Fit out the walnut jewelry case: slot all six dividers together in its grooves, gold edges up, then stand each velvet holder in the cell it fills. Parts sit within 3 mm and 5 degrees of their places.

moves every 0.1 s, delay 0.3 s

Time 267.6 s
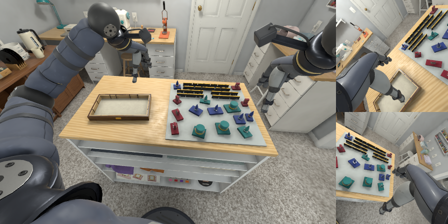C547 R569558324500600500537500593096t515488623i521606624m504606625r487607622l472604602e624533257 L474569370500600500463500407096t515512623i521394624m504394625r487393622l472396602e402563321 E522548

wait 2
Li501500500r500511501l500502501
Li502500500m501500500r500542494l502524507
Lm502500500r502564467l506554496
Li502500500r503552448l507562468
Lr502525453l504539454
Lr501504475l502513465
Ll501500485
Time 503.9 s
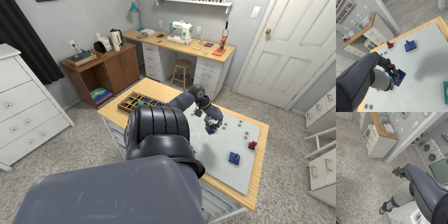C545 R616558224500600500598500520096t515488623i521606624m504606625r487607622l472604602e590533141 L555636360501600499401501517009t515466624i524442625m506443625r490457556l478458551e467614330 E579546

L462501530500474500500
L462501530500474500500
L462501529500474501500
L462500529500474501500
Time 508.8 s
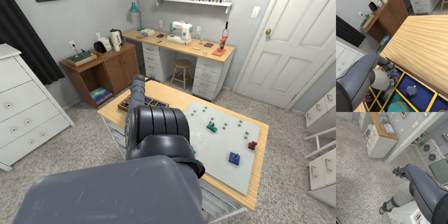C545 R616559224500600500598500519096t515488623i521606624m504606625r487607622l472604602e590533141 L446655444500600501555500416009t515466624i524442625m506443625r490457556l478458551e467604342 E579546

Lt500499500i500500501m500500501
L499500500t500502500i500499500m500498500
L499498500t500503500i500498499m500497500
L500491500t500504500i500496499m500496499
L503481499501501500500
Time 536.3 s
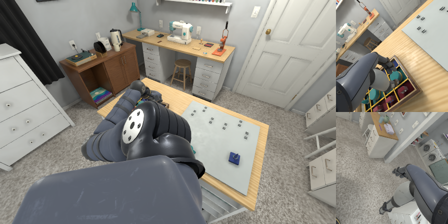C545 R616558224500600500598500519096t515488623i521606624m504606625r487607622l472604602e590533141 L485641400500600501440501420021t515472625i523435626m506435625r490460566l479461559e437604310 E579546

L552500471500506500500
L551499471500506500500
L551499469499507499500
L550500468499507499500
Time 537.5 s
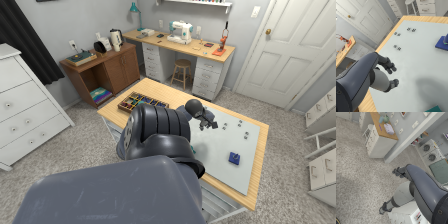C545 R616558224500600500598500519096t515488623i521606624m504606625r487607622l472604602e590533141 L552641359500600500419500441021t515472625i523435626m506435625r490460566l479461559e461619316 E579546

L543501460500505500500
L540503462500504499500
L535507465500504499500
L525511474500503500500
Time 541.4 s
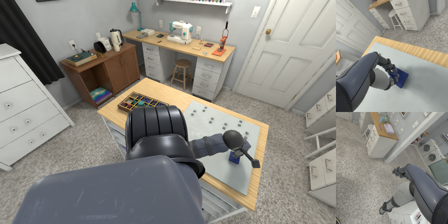C545 R616558224500600500598500520096t515488623i521606624m504606625r487607622l472604602e590533141 L586652328500600500412500453009t515465625i524442626m506441625r490460560l479460553e488628310 E579546

L458483541500488500500t501488496i499507498
L456487542500487500500m500506498l500499499
L455491541500486500500i499508498r499499499
L455495541500486501500
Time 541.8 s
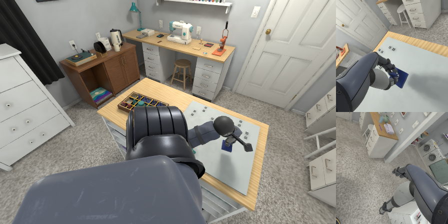C545 R616559224500600500598500520096t515488623i521606624m504606625r487607622l472604602e590533141 L573641340501600500418501443009t515465625i524442626m506441625r490459557l478459552e480626315 E579546

L455498541500485501500
L454499541500484500500
L454500541500484500500
L454500541501485501500
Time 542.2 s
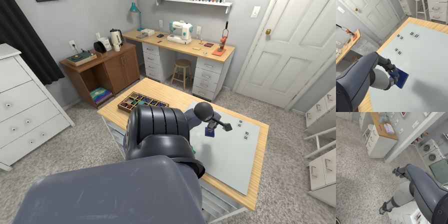C545 R616558224500600500598500520096t515488623i521606624m504606625r487607622l472604602e590533141 L554637358501600500431501428008t515465624i524442626m507441625r490458556l478458551e468622315 E579546

L453501540501484501500
L453501539500484501500
L453500539500484500500
L453500540501483500500
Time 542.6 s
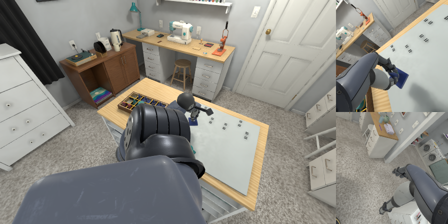C545 R616558224500600500598500520096t515488623i521606624m504606625r487607622l472604602e590533141 L533636376501600500450500413008t515465624i525442626m507441625r490458556l478458551e460620312 E579546

L452500539501483501500
L452500538500484501500
L452499538500484500500t502488496r500499499
L452500538501484500500
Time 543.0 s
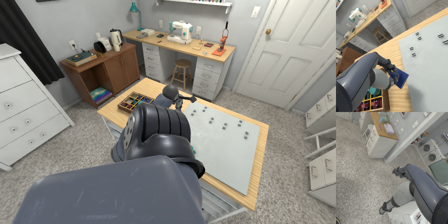C545 R616558224500600500598500520096t515488623i521606624m504606625r487607622l472604602e590533141 L512637393501600500473500404008t515465624i524442626m507441625r490458556l478458551e457618313 E579546

L452500538501484501500
L451500537500484501500e497488519
L451500537500485501500
L451500537501485501500
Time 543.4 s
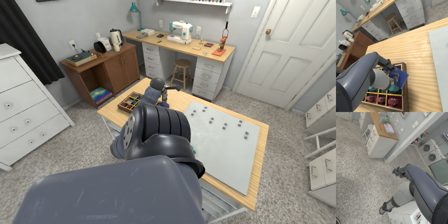C545 R616558224500600500598500520096t515488623i521606624m504606625r487607622l472604602e590533141 L491637410501600500497500400008t515465624i525442626m507441625r490457556l478458551e456615318 E579546

L450500536501485501500
L450499536501486501500
L450499536500487501500
L450500535500487501500
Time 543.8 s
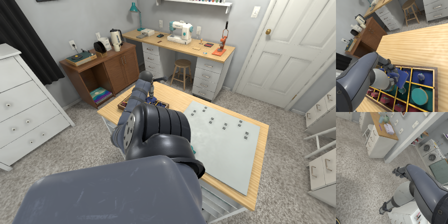C545 R616558224500600500598500520096t515488623i521606624m504606625r487607622l472604602e590533141 L469637426501600500520500402008t515465624i525442626m507442625r490457556l478458551e455610327 E579546

L455505532501488501500
L463514526501491501500
L475520517501495501500
L489522508501498501500
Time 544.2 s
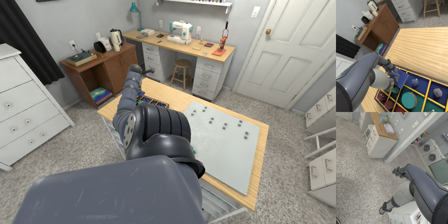C545 R616559224500600500598500520096t515488623i521606624m504606625r487607622l472604602e590533141 L447637441501600499540499408008t515465624i525442626m507442625r490457556l478458551e456600339 E579546

L498517502
L500508500
hold
hold
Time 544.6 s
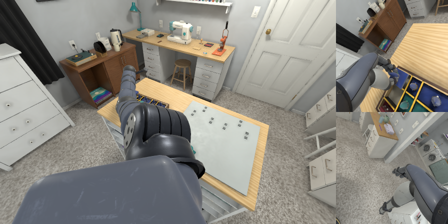C545 R616558224500600500598500520096t515488623i521606624m504606625r487607622l472604602e590533141 L436645449501600500548499412008t515465624i525442626m507442625r490457556l478458551e460591348 E579546

L500501499501499501500
L501503498502498502500t503488496
L501504498
L500504499
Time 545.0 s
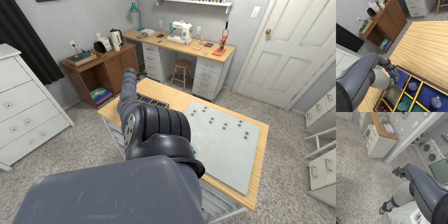C545 R616559224500600500598500519096t515488623i521606624m504606625r487607622l472604602e590533141 L436647449500600500548500412008t515465624i525442626m507442625r490457556l478458551e460592348 E579546

L500504500
L500504500
hold
hold
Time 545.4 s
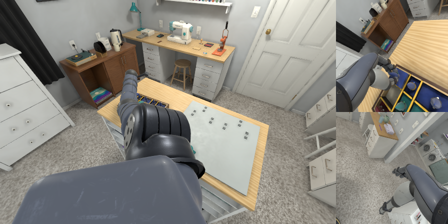C545 R616559224500600500598500520096t515488623i521606624m504606625r487607622l472604602e590533141 L436649449498600502549503413008t516465624i525442626m507442625r490457556l478458551e460594347 E579546

L500500500
hold
hold
L500501500
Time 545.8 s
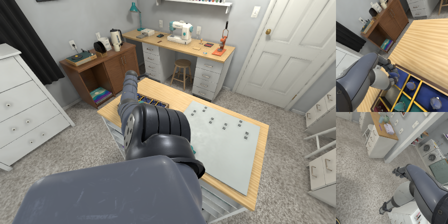C545 R616559224500600500598500520096t515488623i521606624m504606625r487607622l472604602e590533141 L436650449498600502549503413008t516465624i525442626m507442625r490457556l478458551e461594347 E579546

L500502500
hold
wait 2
L500502499
L500504499
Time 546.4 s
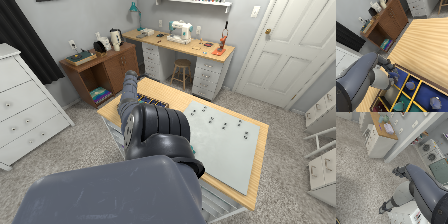C545 R616559224500600500598500520096t515488623i521606624m504606625r487607622l472604602e590533141 L436650449498600502549503413008t516465624i525442626m507442625r490457556l478458551e461594347 E579546

L500505499
L500505500501500500500
L500506500
L500506499
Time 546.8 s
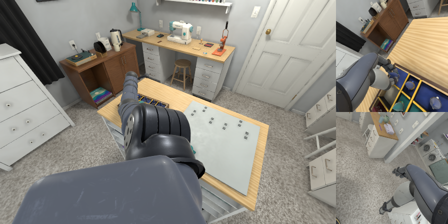C545 R616559224500600500598500519096t515488623i521606624m504606625r487607622l472604602e590533141 L436651449499600502549503413008t516465624i525442626m507442625r490457556l478458551e461594347 E579546

L500505500
L500505500t501488497i498508497m499505498
L500504500
hold
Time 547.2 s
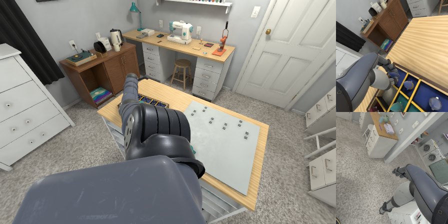C545 R616559224500600500598500519096t515488623i521606624m504606625r487607622l472604602e590533141 L436654448498600503549503413008t516465624i525442626m507442625r490457556l478458551e462594347 E579546

hold
hold
Lt501492498i498505498m500503499
Lt500498500i500502500m500501500
L500500500t500501500i500499500m500499500
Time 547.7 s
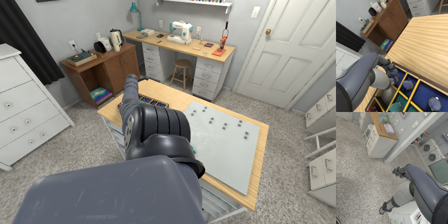C545 R616559224500600500598500519096t515488623i521606624m504606625r487607622l472604602e590533141 L436655449499600503549503413008t515465625i524442626m506442625r490457556l478458551e462594348 E579546

L500499500t500502500i500498500m500498500
L500495500t500503500i500497500m500496500
L500490500t500504500i500495500m500495500r500500501
L500485500t500504500i500494500m500495500r500501502l500501501
L500483500t500503499i499496499r500502506l501502505
L500488500m500499500r500501504l500502504
Lr500501503l501501506
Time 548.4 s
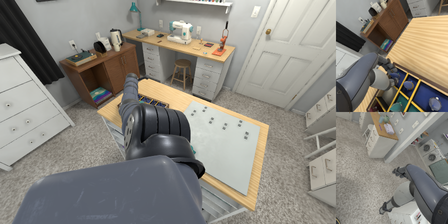C545 R616558224500600500598500519096t515488623i521606624m504606625r487607622l472604602e590533141 L436653448498600503549503413016t515469625i525439626m506438626r490457556l478458551e461594347 E579546

Lr500502503
Lr500502504l501501504
L501499499t500505500i500495500m500495500l500500502
L505493493500503500500t500513500i500487500m500487500r500500502
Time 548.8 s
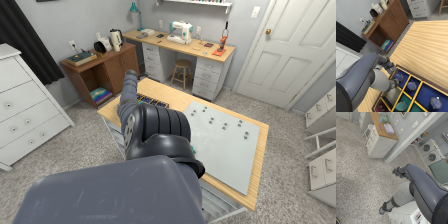C545 R616559224500600500598500519096t515488623i521606624m504606625r487607622l472604602e590533141 L436648449498600503549503413022t515472624i524435625m506435625r490459561l478460555e460594347 E579546

L511488486500507500500
L520488474500513500500r500499501
L529491462500519500500r500499501
L534496456499523500500e480524455
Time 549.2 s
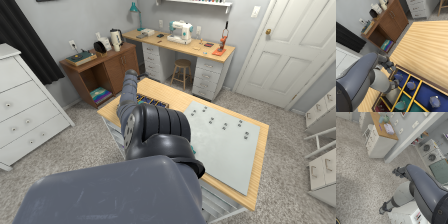C545 R616559224500600500598500520096t515488623i521606624m504606625r487607622l472604602e590533141 L437647447498600503548503412031t515476624i524430625m506430626r490461565l478461559e459596345 E579546

L536499455499525499500e481517458
L536500456499526499500
L535500458499527499500
L533501459499527499500
